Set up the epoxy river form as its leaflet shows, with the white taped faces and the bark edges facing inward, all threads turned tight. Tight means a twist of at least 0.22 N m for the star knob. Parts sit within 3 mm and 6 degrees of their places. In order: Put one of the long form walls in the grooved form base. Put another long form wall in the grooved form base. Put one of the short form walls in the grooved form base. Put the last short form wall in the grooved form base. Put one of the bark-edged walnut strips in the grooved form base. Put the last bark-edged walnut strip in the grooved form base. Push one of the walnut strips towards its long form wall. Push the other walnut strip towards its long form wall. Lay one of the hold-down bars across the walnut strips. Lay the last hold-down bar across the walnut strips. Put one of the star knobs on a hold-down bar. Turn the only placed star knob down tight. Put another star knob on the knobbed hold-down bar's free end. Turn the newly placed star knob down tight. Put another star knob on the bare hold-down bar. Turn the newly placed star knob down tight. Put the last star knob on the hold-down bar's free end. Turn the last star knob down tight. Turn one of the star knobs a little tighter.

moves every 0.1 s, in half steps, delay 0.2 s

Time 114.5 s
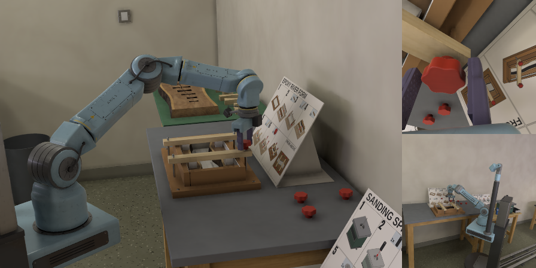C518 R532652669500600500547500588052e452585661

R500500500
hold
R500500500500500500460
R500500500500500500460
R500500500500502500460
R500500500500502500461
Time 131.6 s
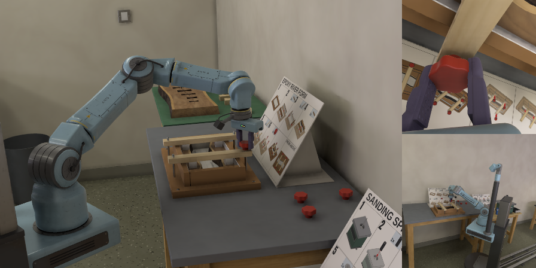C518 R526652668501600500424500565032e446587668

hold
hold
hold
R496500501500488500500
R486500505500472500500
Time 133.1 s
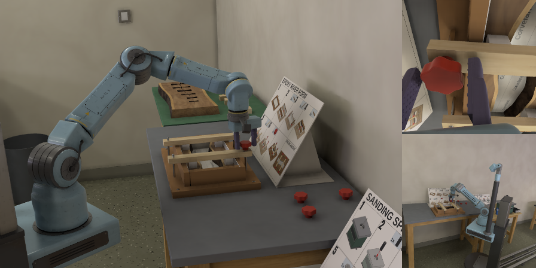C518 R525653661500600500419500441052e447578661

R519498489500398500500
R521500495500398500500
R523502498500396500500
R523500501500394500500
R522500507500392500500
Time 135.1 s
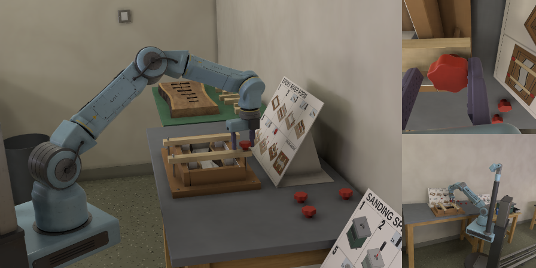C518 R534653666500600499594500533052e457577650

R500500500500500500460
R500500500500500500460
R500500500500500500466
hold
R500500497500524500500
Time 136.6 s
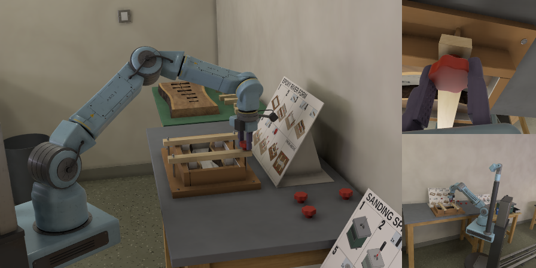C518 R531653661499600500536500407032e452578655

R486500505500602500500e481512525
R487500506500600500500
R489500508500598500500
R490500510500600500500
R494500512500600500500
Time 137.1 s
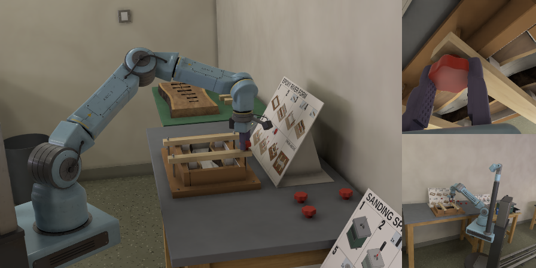C518 R527653662500600500443500418032e448580661

R495500513500596500500
R496500512500594500500
R499500513500594500500
R502500513500594500500
R504500512500594500500
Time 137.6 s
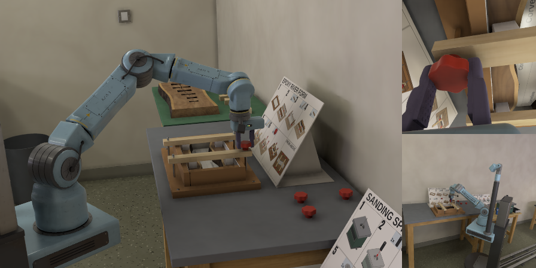C518 R525653665500600500400500497032e446582664

R505500511500592500500e502520513
R505500507500566500500e502520513
R501500502500526500500
hold
hold
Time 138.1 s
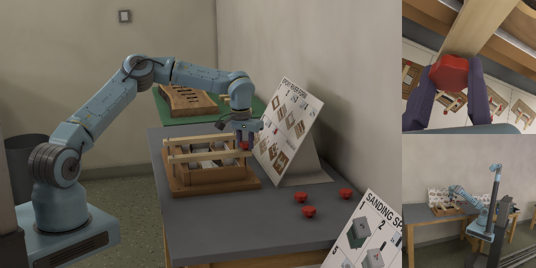C518 R527653668501600500424501565032e446586667

R499500498500500500519
hold
R500500500
hold
R498500501500494500500
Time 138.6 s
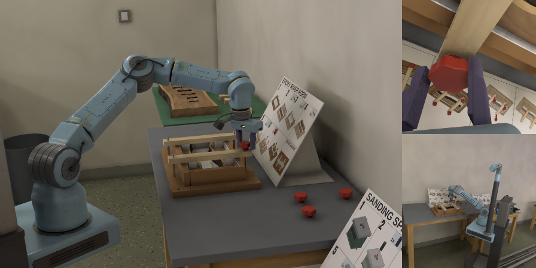C518 R526653668501600500424501565052e446586667

R490500502500480500500
R482500503500462500500e487484499
R487500495500438500500e495466482
R492500486500418500500e500466476
R496500481500410500500
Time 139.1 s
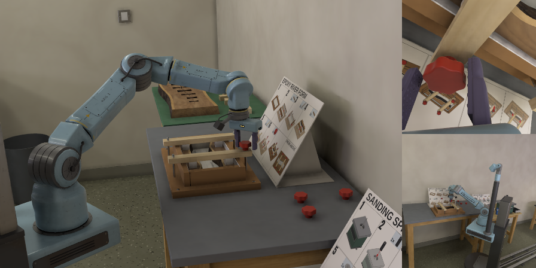C518 R524653668501600500412500547052e444582665

R496500481500406500500
R502498479500404500500
R508500480500406500500
R509500481500406500500
R511500485500404500500
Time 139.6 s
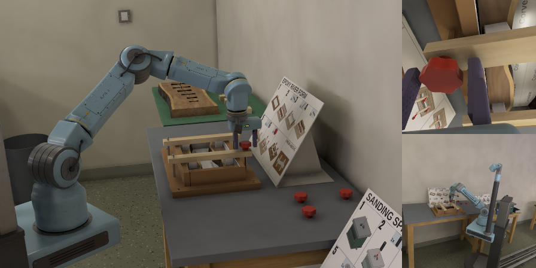C518 R524653663500600500407500463052e446578661

R514500485500402500500
R519500489500402500500
R521498492500400500500
R522500497500396500500
R523500501500396500500
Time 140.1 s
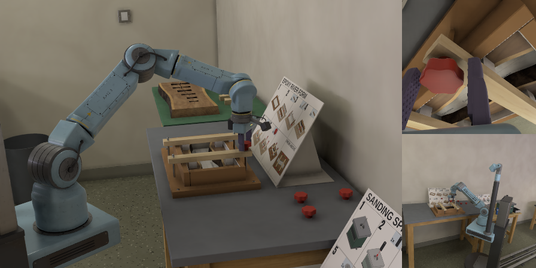C518 R528653659500600500474500403052e451576655

R523500506500392500500
R521500509501388502500
R518500515501386502500
R515500518500386500500
R511502522500390500500
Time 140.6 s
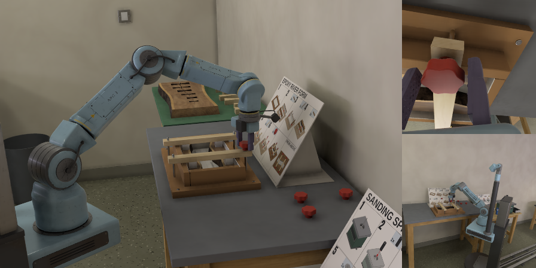C518 R534653660499600499570500428052e457578650

R506500523500392500500
R499500520500402500500
R490500514500426500500
R485500506500454500500
R490498502500478500500
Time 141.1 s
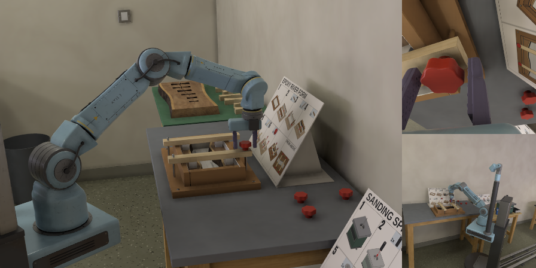C518 R535653666500600499598500519052e459577648

hold
R500502500
hold
hold
R500500500500502500460
R500500500500500500460
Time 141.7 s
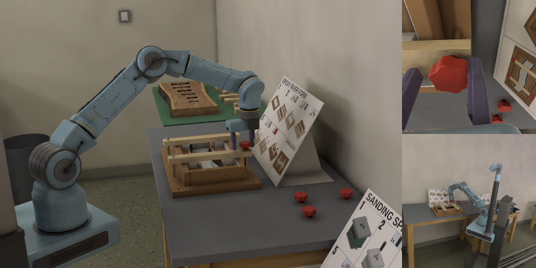C518 R533653666500600499594500533052e458576647

R500500500500500500460
R500500500500500500460
hold
hold
R500500500500502500500
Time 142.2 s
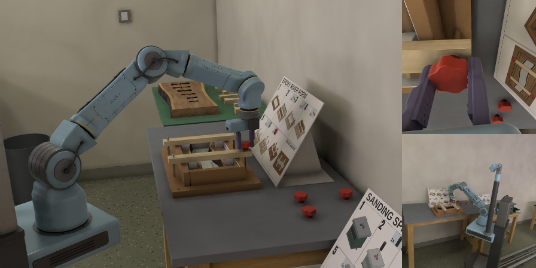C518 R533653666500600499594500533033e458576647

R501500494500534500500
R501500487500578500500
R498500484500602500500
R496500483500610500500
R493500483500610500500
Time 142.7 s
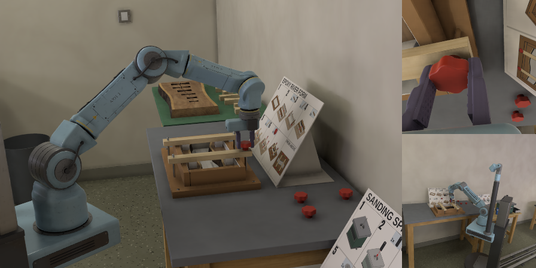C518 R534653665500600499600500495032e457577649

R490500485500608500500
R488500489500608500500
R486500490500606500500
R485500493500604500500
R485500496500606500500
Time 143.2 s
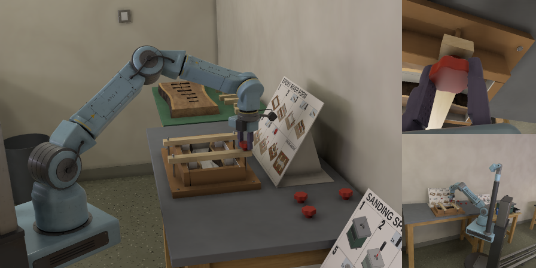C518 R531653661499600500546500411032e454577653

R486500500500604500500
R485500503500602500500
R487500506500600500500
R489500508500598500500
R490500510500600500500
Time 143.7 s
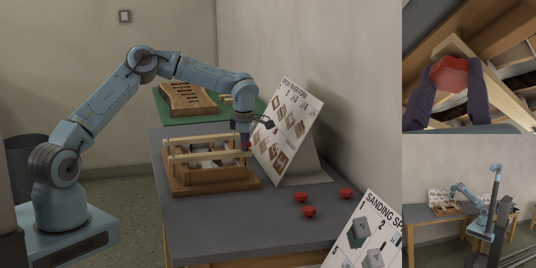C518 R528653661499600500452500412032e449578658

R492500510500598500500
R495500511500596500500
R498500511500596500500
R501500512500596500500
R504500512500594500500e497522520
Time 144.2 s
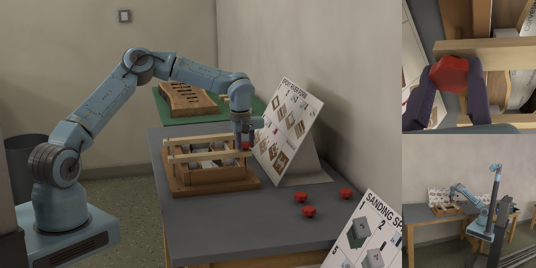C518 R525653664500600501401500487032e446580662

R505500511500594500500e498534526
R506500508500584500500e499532523
R503500505500548500500
hold
hold
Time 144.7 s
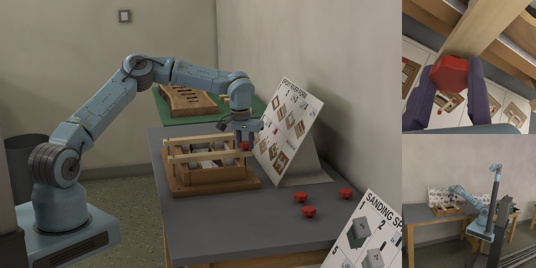C518 R526653668501600500423500563032e446587667

R500500497500500500519
hold
hold
R502500499
hold
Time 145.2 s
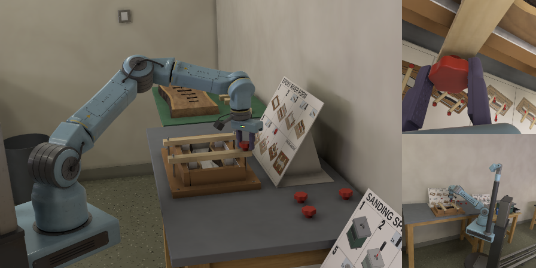C518 R526653668501600500424500565049e446587667

R496500501500490500500
R488500504500474500500
R484500499500452500500e490478492
R488500489500426500500e498456470
R493498483500410500500e504454463
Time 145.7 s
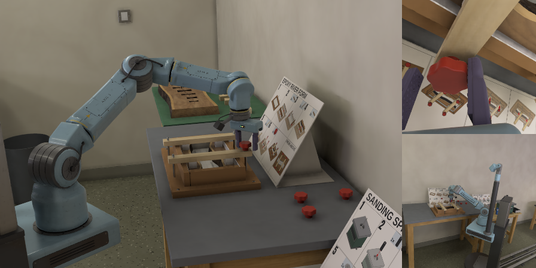C518 R525653668501600500416500554052e444584667

R496498481500408500500e505470472
R499500481500408500500e505482482
R503500480500406500500e507486483
R506500481500404500500e511488480
R512500482500402500500
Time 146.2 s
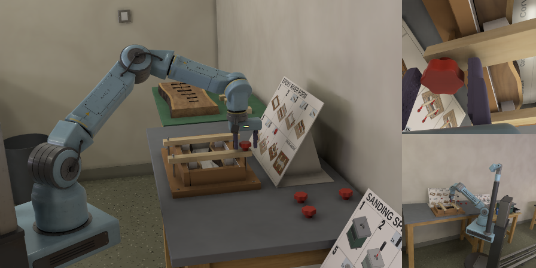C518 R523653663500600500404500473052e446576660

R516500484500398500500
R518500487500396500500
R520500491500396500500
R523500494500396500500
R523500498500394500500
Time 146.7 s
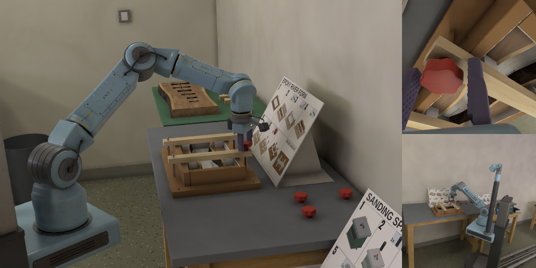C518 R527653659500600500467499406052e451575654

R522500504501392502500
R520500508501394502500
R514500512500414500500
R502500516500442500500
R495500513500470500500
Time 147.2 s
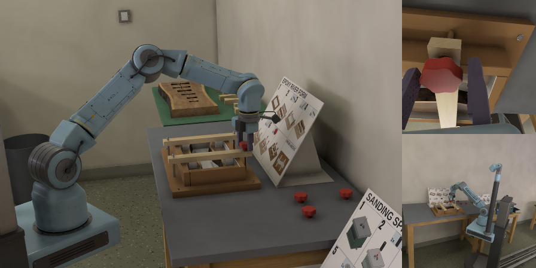C518 R533653660499600499561500421052e457576649

R497500507500488500500
hold
hold
R500500500500500500460
R500500500500500500460
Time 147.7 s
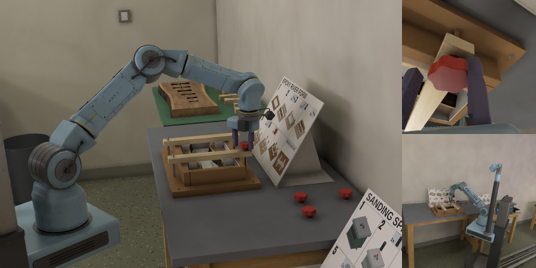C518 R533653662499600499576500435052e456576649

R500500500500500500460
R500500500500500500460
R500500497500502500490
R500500497500502500490
R500500497500502500490
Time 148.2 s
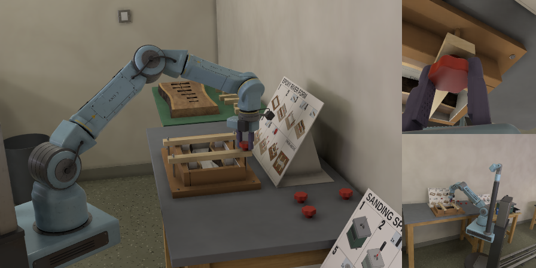C518 R532653662499600499576500435033e456576649

R497500495500532500500
R490500492500578500500
R487500492500604500500
R485500496500608500500
R484500499500608500500
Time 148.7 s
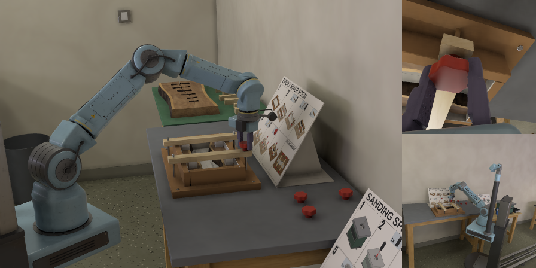C518 R531653661499600500546500411032e454576651

R486500500500606500500
R485502503500604500500
R487500506500602500500
R489500508500600500500
R491500509500600500500
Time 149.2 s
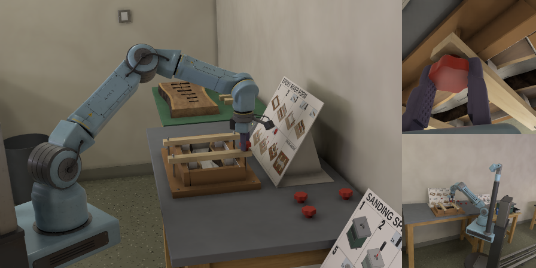C518 R527653662499600500449500414032e450577657

R492500510500598500500
R496500512500598500500
R498500511500596500500
R501500512500594500500
R502502510498594501500e496528525
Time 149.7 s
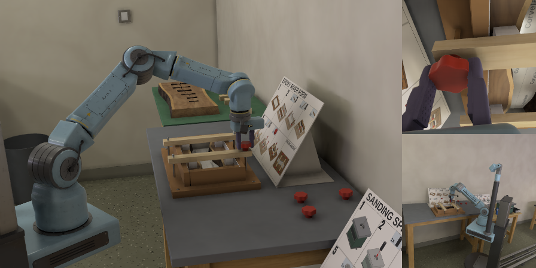C518 R525653665500600501400500491032e447579661

R504502509498590501500e495542535
R503500505498560501500e497534527
R501500502498524501500
hold
hold
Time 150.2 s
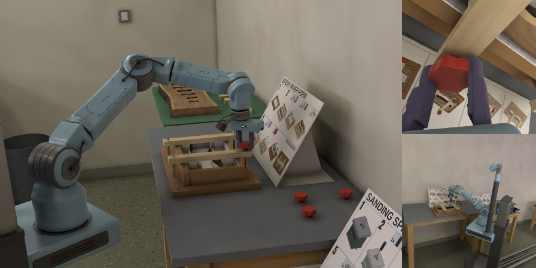C518 R526653667501600501418500558032e446586667

R499500498500500500513
hold
hold
hold
hold
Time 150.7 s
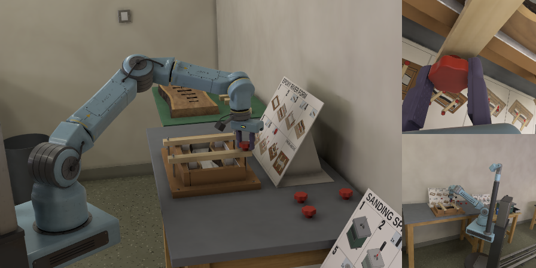C518 R526653667501600501419500559045e446586667

R498496501
R497486502
R496462501500498500500
R499438496500496500526
R513432469498480494500
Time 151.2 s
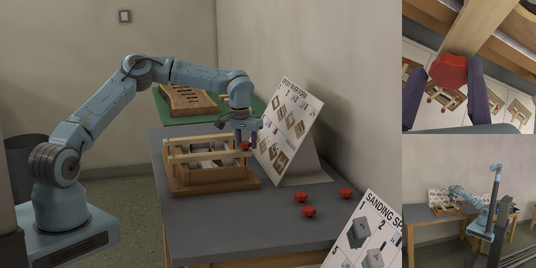C518 R526649668501600501419500558046e445584666

R527442437499458488500
R533458415498446484500
R536466406497440482500e511460456
R544476406493436480500e518454439
R551482405491432480500e524454427
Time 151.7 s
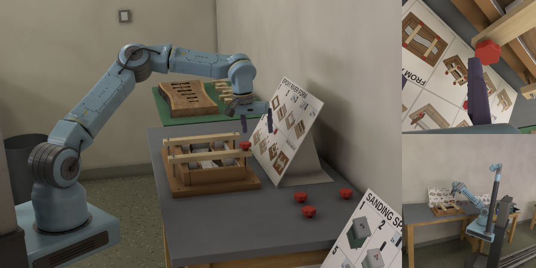C518 R533635651512599501403511523072e446574658

R558492413488432479500e532472434
R567500418485432479500e540492445
R577514429482434478500e548512457
R586524437481434477500e556526458
R591532446479436478500
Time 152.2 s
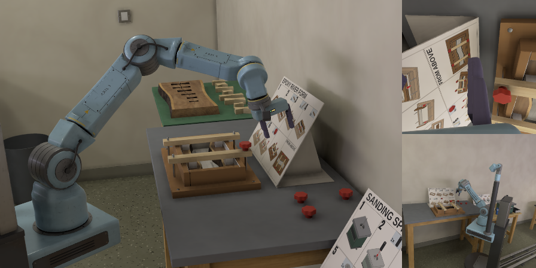C518 R550633627529596502413528460072e456569641

R593536452478438479500
R594538453475440478500
R596540452472440478500
R595540455472442478500
R594540456469444477500
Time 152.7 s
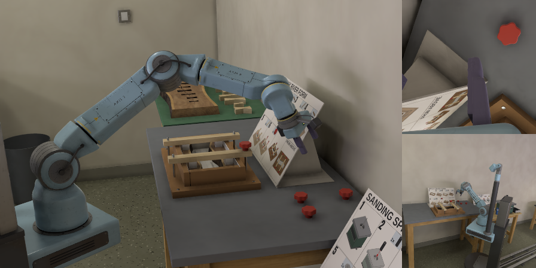C518 R576643613546589504458526413072e474582628

R589538457469448477500
R581534462472454481500
R563526471477464484500
R540520484486476490500
R521510492491486494500
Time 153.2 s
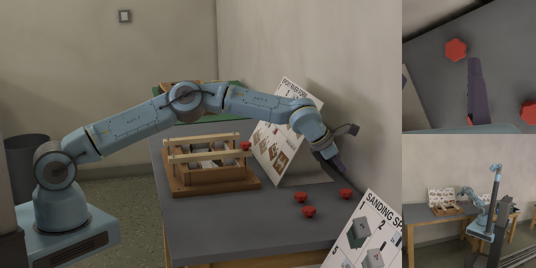C518 R598652602559581505503504400072e487601613

hold
hold
R501502502
hold
R500500500500500500474
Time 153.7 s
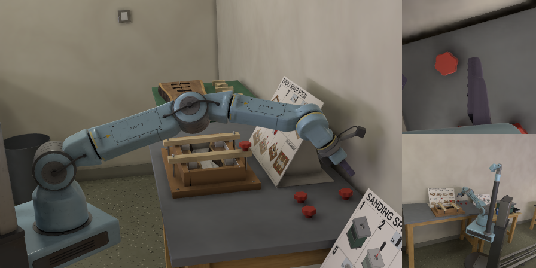C518 R601653601561579506509500400072e489605610

R498504504500504500500
R496514508500512500500
R491532519501526502500
R488546528501540502500
R489552530499542498500
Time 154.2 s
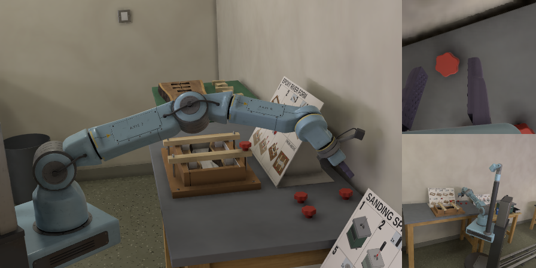C518 R599657603561580500499500400046e488606615

R494550523498534497500
R500548514499520498500
R507546507500508500500
R511540502
R512534499500500500460
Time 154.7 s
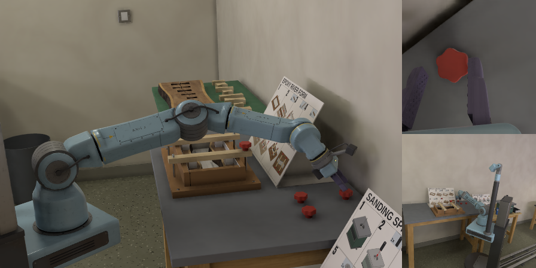C518 R599670608559579484474500403046e488617625

R509524499500500500460
R504508499500500500460
R500500500500500500466
hold
hold
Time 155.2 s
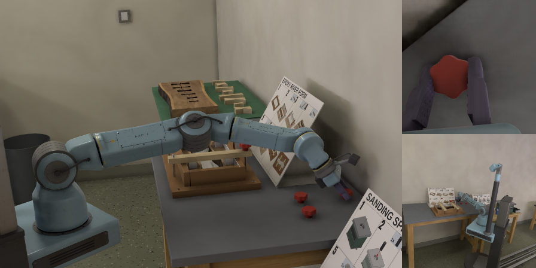C518 R600675608559579484474500404033e490622622

hold
hold
R498484501
R498462501
R496430501
R494408499
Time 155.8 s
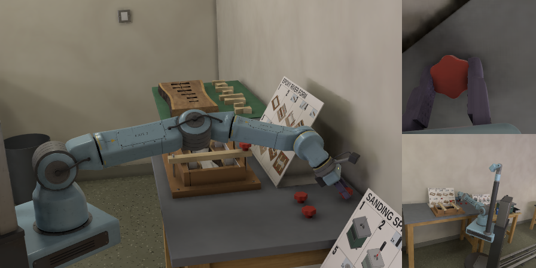C518 R600672608559579484474500404032e489620623

R492396499
R488396501
R469410505
R448428510500502500500
R433454516
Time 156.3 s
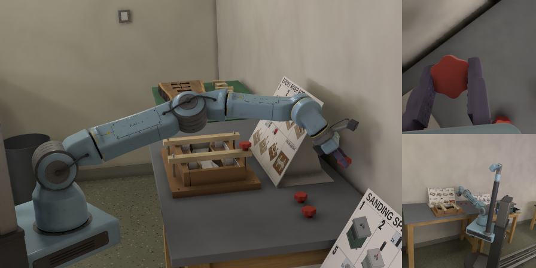C518 R596645608559579484474500403032e485603625

R424482517
R417498517e434430559
R406502520500502500500e426430555
R397502521498504501500e421434551
R394502523498504501500e417438546
